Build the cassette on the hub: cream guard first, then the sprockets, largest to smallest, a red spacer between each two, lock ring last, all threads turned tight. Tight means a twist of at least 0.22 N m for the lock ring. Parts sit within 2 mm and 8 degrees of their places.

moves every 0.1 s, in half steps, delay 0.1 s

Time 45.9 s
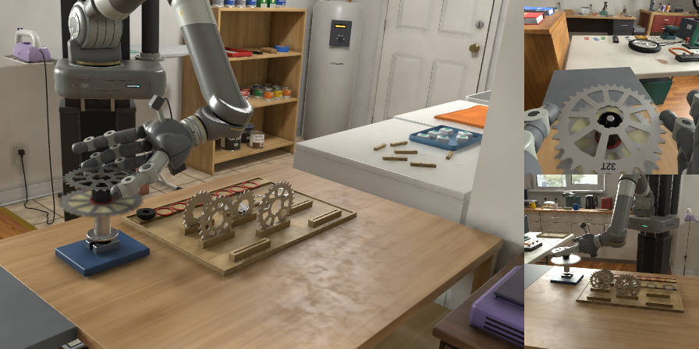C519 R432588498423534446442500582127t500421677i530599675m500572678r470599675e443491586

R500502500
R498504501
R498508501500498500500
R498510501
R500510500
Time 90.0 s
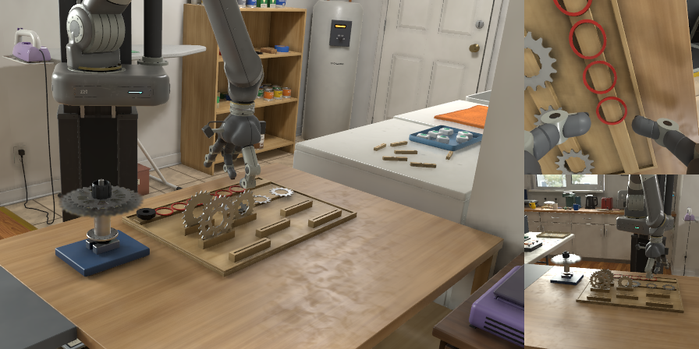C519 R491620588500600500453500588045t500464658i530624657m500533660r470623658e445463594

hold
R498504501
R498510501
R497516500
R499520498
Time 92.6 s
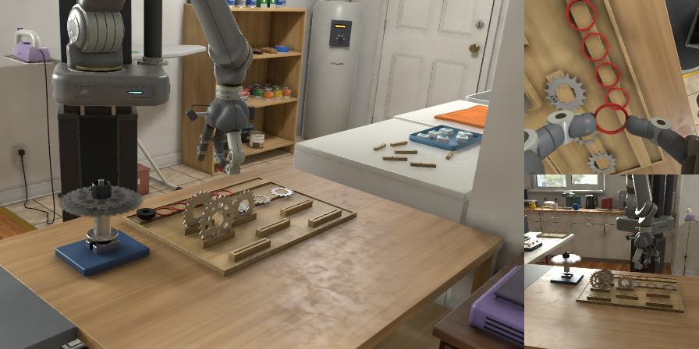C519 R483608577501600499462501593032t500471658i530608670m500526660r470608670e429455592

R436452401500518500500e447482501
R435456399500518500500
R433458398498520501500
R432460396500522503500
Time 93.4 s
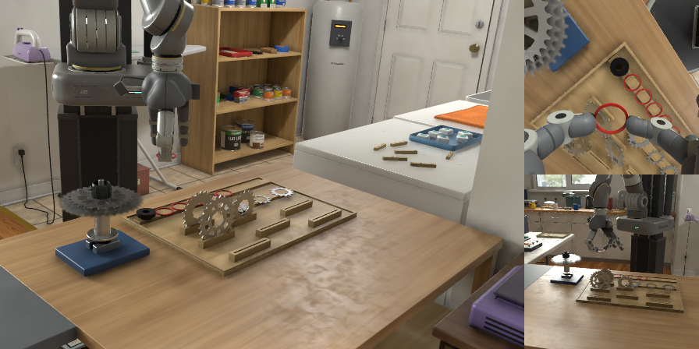C519 R453587530501600501493499600032t500471658i530608670m500526660r470608670e408451587

R432482396498518501500
R432492396498518501500
R440506407498518501500
R454524430500514500500
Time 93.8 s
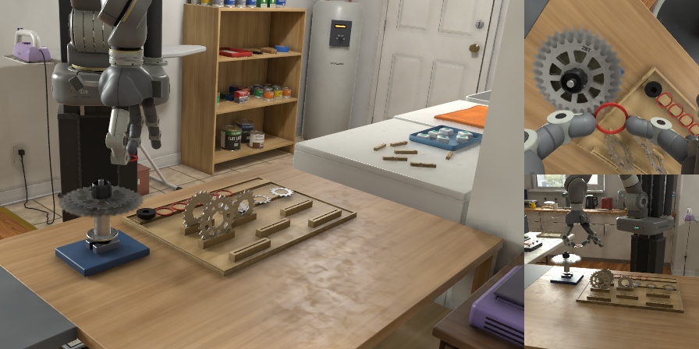C519 R437583507500600500508500600032t500471658i530608670m500526660r470608670e403455579

R470530457500510500500
R489524481
R499514496
R501506502
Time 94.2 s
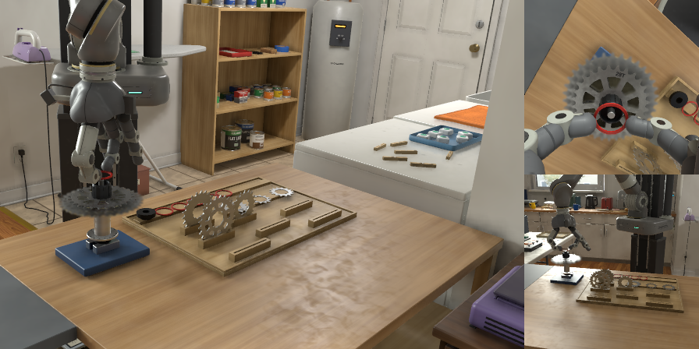C519 R430588496501600501515499599032t500471658i530608670m500526660r470608670e401461571

hold
hold
hold
R500502500
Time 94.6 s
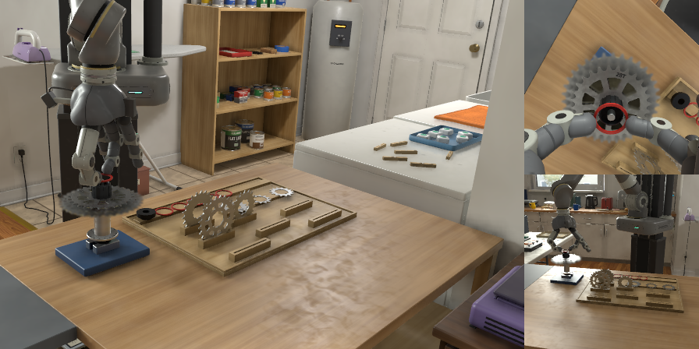C519 R430589497500600501515499599032t500471658i530608670m500526660r470608670e401461570

R498506501499500498500
R498510501
R498510501
R501510502
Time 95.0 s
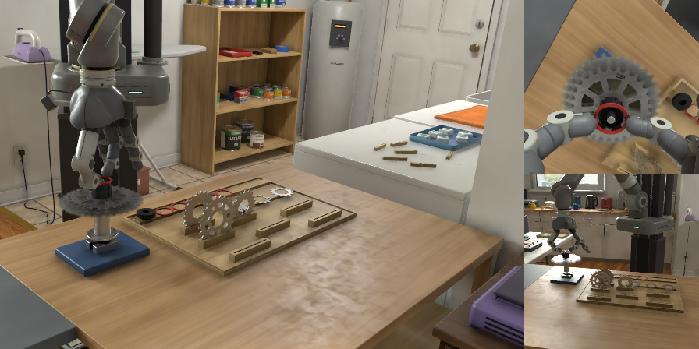C519 R430590497501600500515500599032t500471658i530608670m500526660r470608670e401462570

R500510500
R500512500
R500518500
R500522500
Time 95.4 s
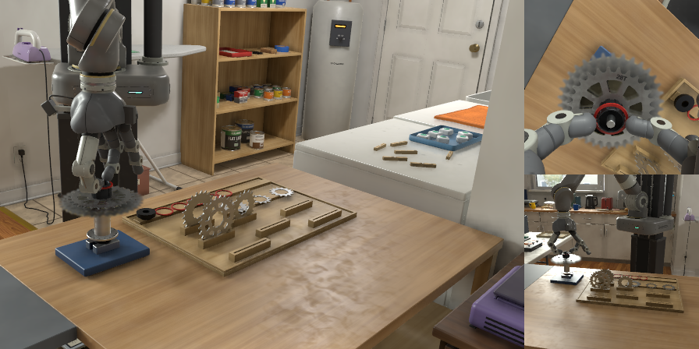C519 R430593497501600500515500599032t500471658i530608670m500526660r470608670e401462569

R500518500
R500512500
R498506501
hold
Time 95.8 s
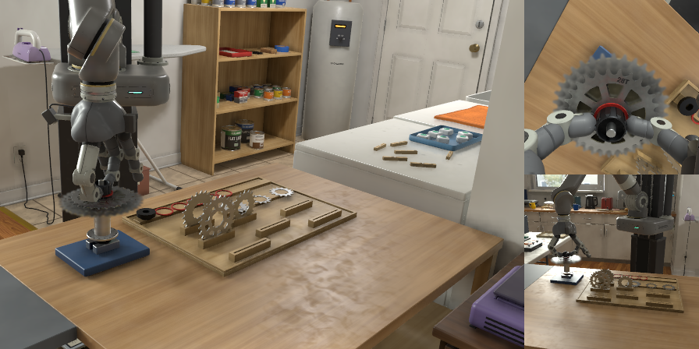C519 R430596497501600500515500599032t500471658i530608670m500526660r470608670e401464567

hold
R500502500i500499500m500498499r500499500
Rt500501500m500499500
R498502501t500499500i500501500m500501500r500501500
Rt500497500m500502500r500501500
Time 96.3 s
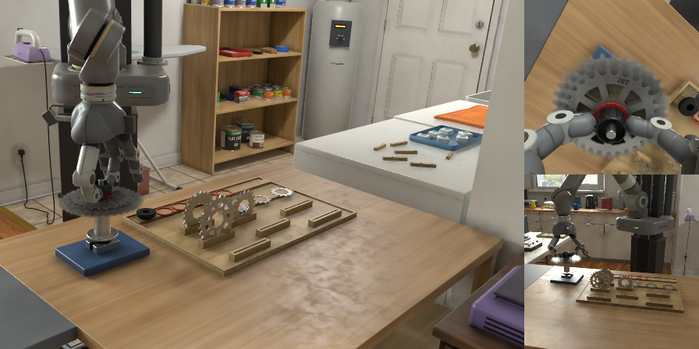C519 R430597497501600500515500599032t500470658i530607670m500526660r470606670e401464567

R500492500t500496500m500504500
R503476500t500495501m500505500
R508452501502504496500t500496500i500505496m500505500r500508494
R518436505506510491500i500510492m500504500r500510492e497480524
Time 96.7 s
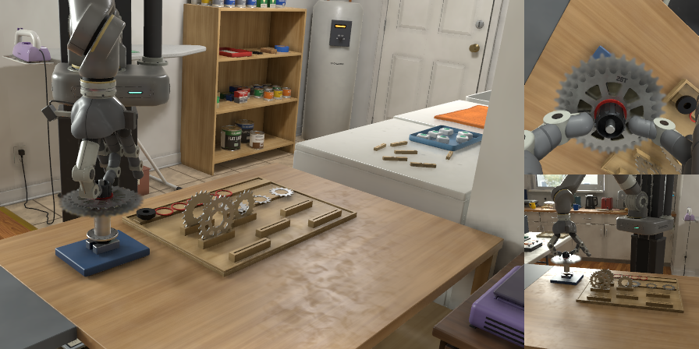C519 R431593497501600500516500599040t500466658i530609670m500530660r470607670e401463568

R543434509511522485500i500509493r500511492
R574444515514532478500i500509493r500511491
R600468521516536474500
R612490524518538470500r500504496
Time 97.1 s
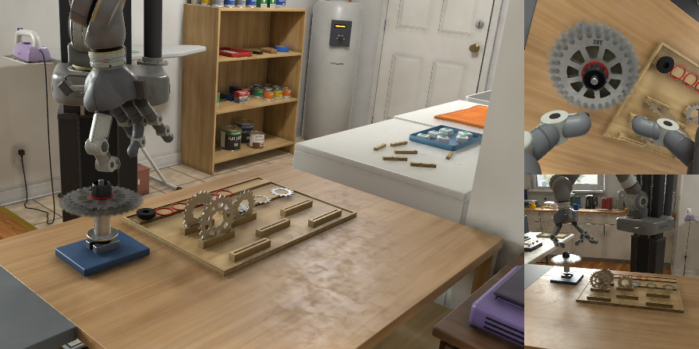C519 R443580500515599507533488594045t500465658i530614666m500533660r470621660e401460572

R616514526520540469500i500505496r500505496
R613534529518540470500i500505496r500503497
R595552528517536471500i500505496r500505496
R574562526514532475500i500505496r500502498
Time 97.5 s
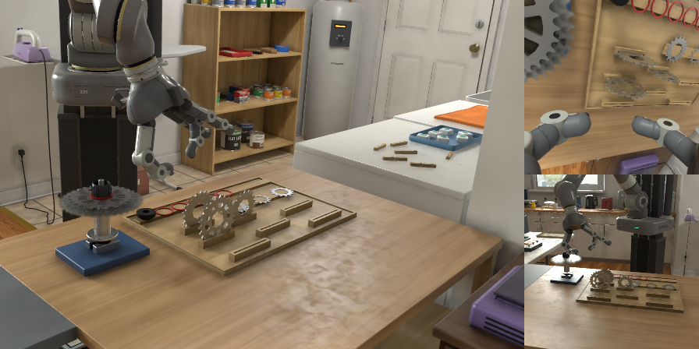C519 R468584506538592512554467578045t500465658i530618663m500533660r470623659e402463568

R544554518509522481500i500505495
R524538513505512489500i500505496
R507520507
R501508502i500505496
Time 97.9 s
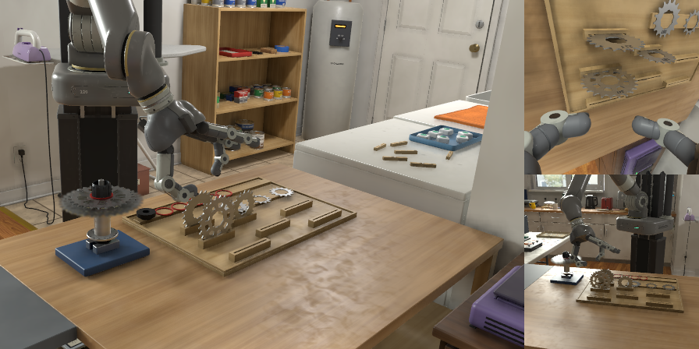C519 R477594509550586512560456567045t500465658i530622659m500533660r470624657e401469562

Ri500502498
hold
R500502500t500497503m500505506
R501508502t500493512i500502498m500509516
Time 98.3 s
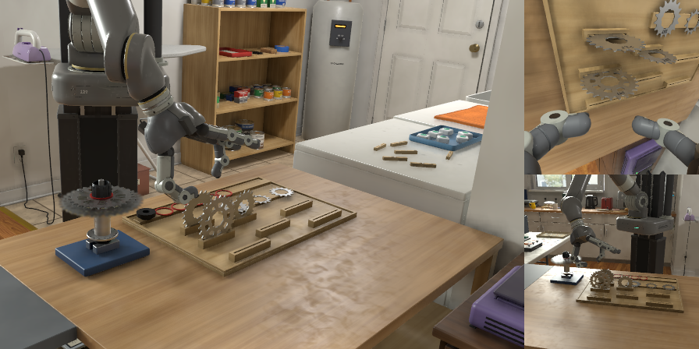C519 R477594509550586512560456567045t500465658i530623658m500533660r470624657e401469562

R502516506t500480518m500519517
R505526511499500498500t500476514m500524511e505508494
R508534514t500473508m500524504
R509540516
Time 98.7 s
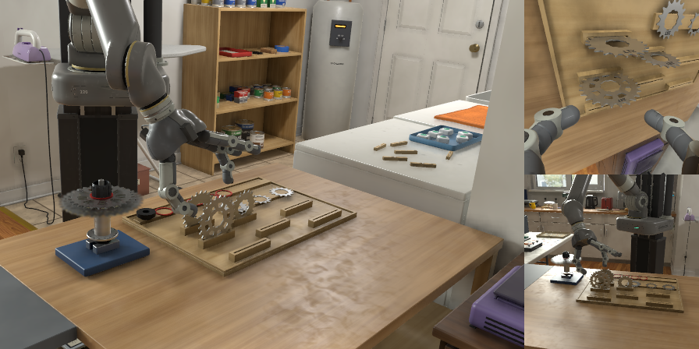C519 R478599511550586511560456567088t500444675i530623659m500556678r470625657e401471561

R510544515500502500500
R513544515t500497499
R514544517
R511532512
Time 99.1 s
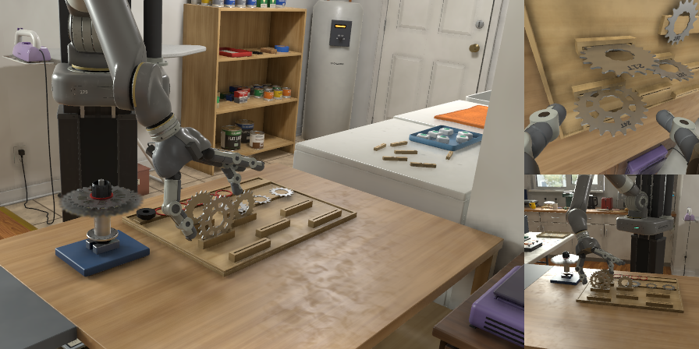C519 R481608514550586511560456566114t500430676i530623659m500568678r470625657e402475557

R507522507
hold
hold
hold
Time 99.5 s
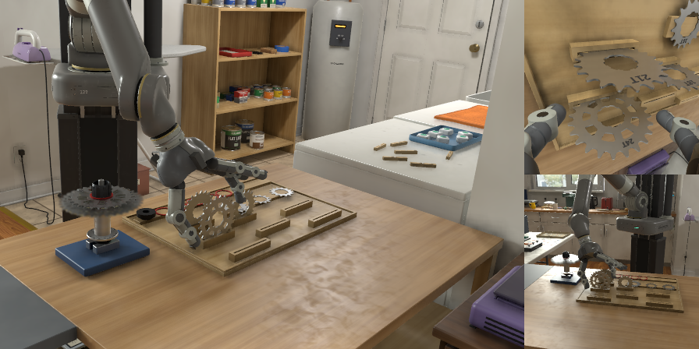C519 R482612515550586511560456566115t500430676i530623659m500568678r470625657e403478555

R498500501
Rt500506500i500502498m500496500
Rt500513500m500488500
Rm500488500
R498500501m500495500
Rt500494500
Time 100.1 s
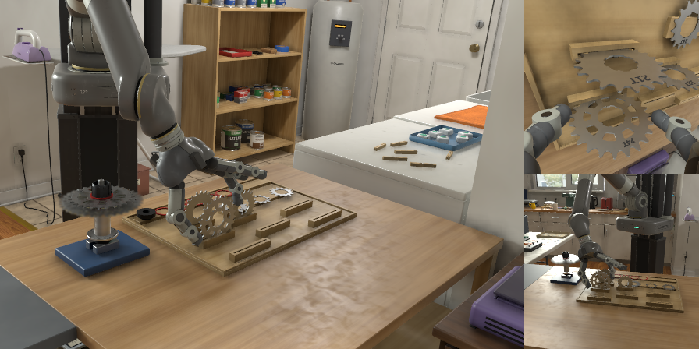C519 R482612515550586511560456566098t500438676i530622660m500560678r470625657e403478555

Rt500497500i500502498m500493500r500498502
Rt500501500i500498502m500487500r500493506
Rt500506500i500494505m500485500
Ri500491507m500488500r500492506
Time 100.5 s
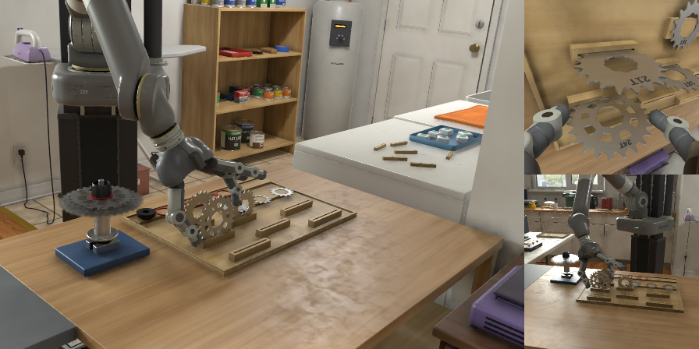C519 R482612516551586511560456567098t500435676i530621661m500557678r470623659e403478555

Rt500512500i500491507m500484499r500492506
Ri500493505r500492506
R500498500i500495503r500492505
R500494500i500497502r500492505
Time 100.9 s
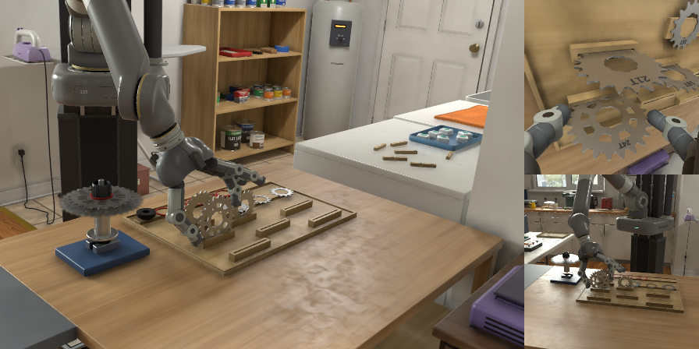C519 R482612516551586511560456566096t500437676i530611668m500556678r470613666e403478555

R500484500t500510500i500496502r500492505
R500474500500498503500i500495503r500492505
R496460498497492509500r500492504
R493446497494484516500i500495503
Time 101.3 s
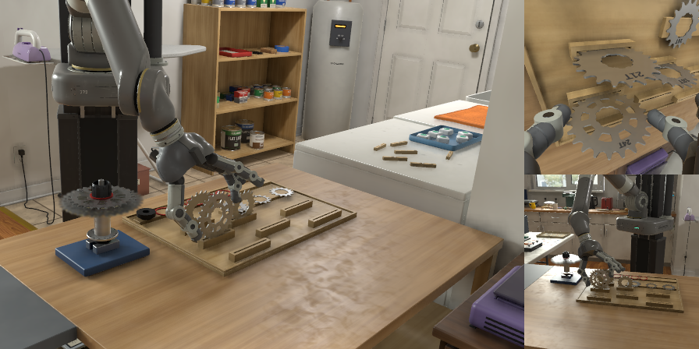C519 R482609515550586511560457567096t500437676i530606671m500556678r470603672e403476557

R487436495492474527500
R479428490489468537500r500496502
R471426486488464542500
R466428487488462545500
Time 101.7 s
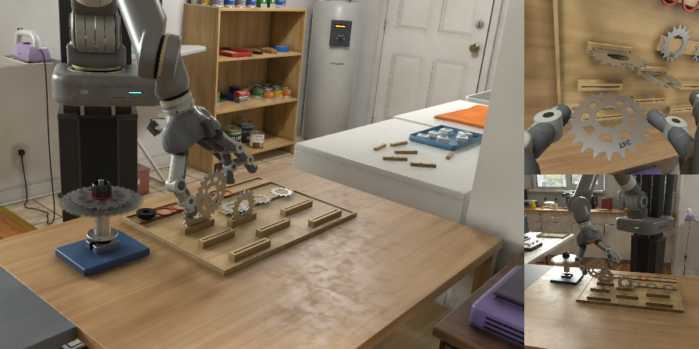C519 R478596514531594513554472579096t500437676i530602674m500556678r470597675e413467567

R463430485488462545500e553482544
R460434484486464544500
R458436485486464544500
R454438486488462545500
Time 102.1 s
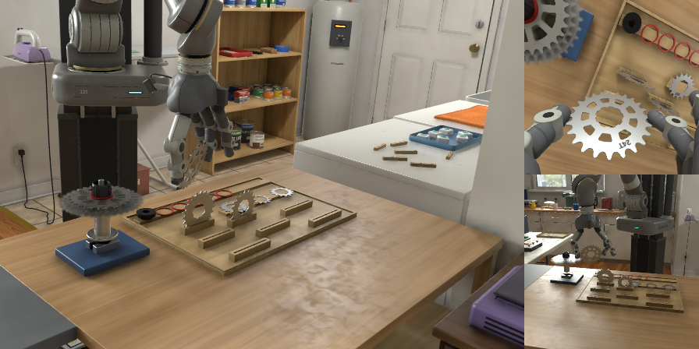C519 R470581511497600507535495594096t500437676i530601674m500556678r470595677e423462576

R451440483488462545500
R449446482486462546500
R446450482486462546500
R441454482486464544500
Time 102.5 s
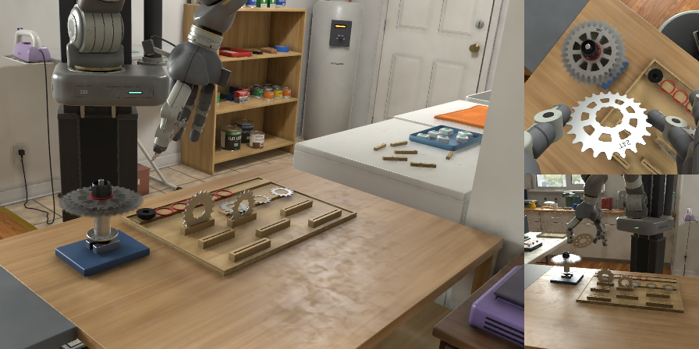C519 R458568507466594492506511599096t500437676i530601674m500556678r470594677e428460583

R436466481486464544500
R433480481488462545500
R436504481488462545500
R439528482486464544500
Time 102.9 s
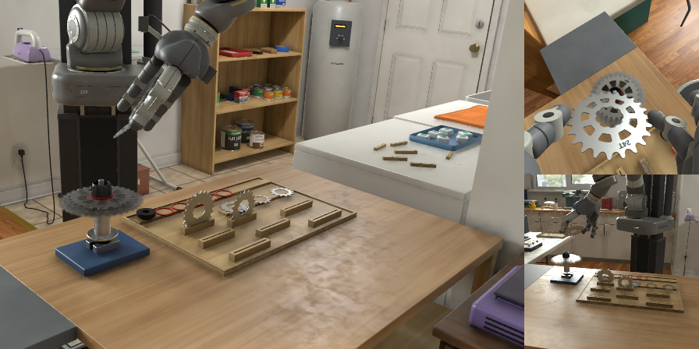C519 R444560503444577470473517595096t500437676i530601674m500556678r470594677e430457590

R451552486486462544500
R464570491486462544500
R478580496486462544500
R486582500487464541500
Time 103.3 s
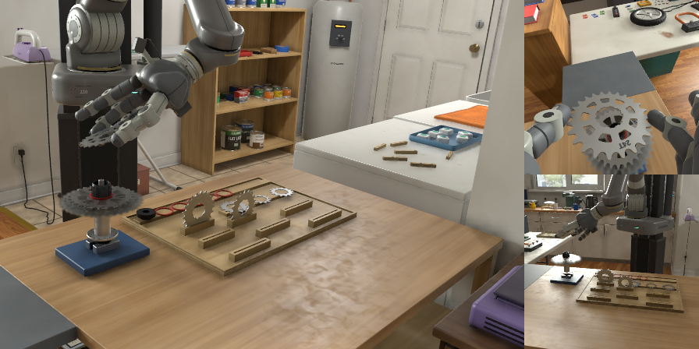C519 R433570499435554447444512582096t500437676i530601674m500556678r470594677e438461590

R491576504488470535500
R495566503491476526500
R497548502496486515500
R496526501
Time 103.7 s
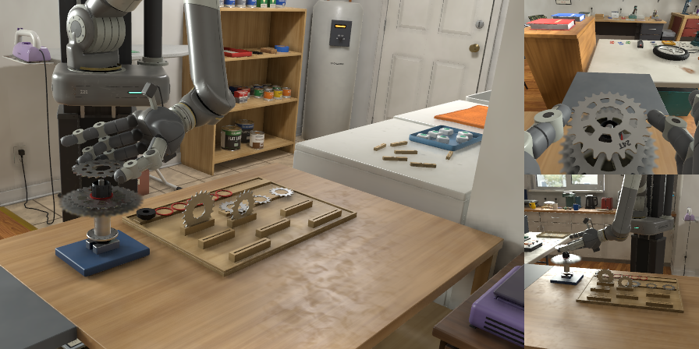C519 R431584499437533430426503567096t500437676i530601674m500556678r470594677e454475588

R500510500
R500504500
hold
hold
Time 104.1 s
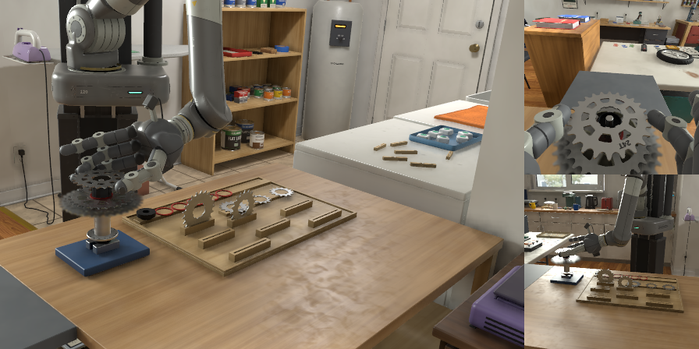C519 R431589499438530427424500565096t500437676i530601674m500556678r470594677e457478587

R500500500500498500500
hold
R498502501500496500500
R498504501498494501500
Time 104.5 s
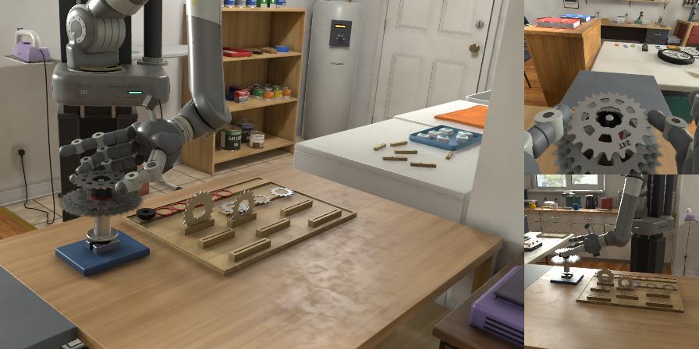C519 R431589499439530427423500564096t500437676i530601674m500556678r470594677e457478587

R497506502498494501500
R498510501
R498510501
R500510500
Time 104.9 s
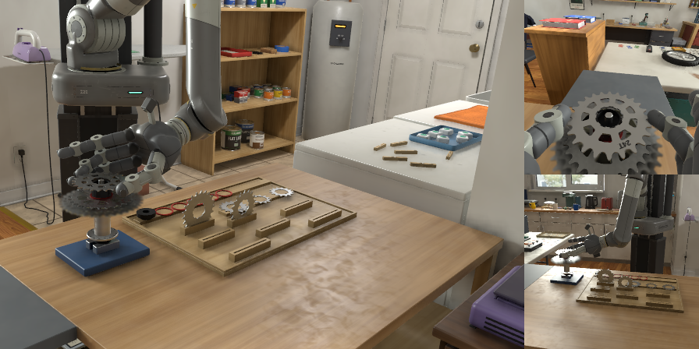C519 R431590499442529424421500561096t500437676i530601674m500556678r470594677e458479587

R500510500
R500510500
R500510500
R498510501
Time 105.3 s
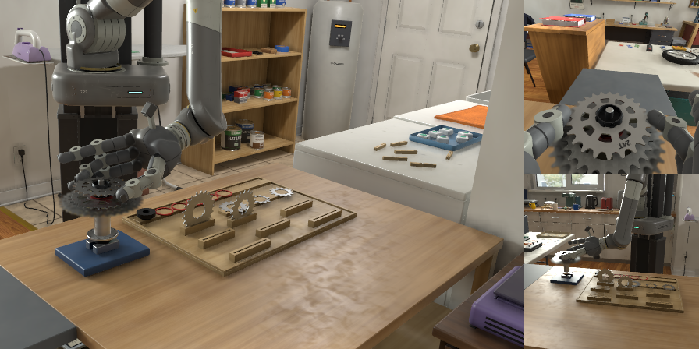C519 R431593499442529424421500561096t500436676i530601674m500556678r470594677e459481586

hold
hold
hold
R500500500t500507501m500491500
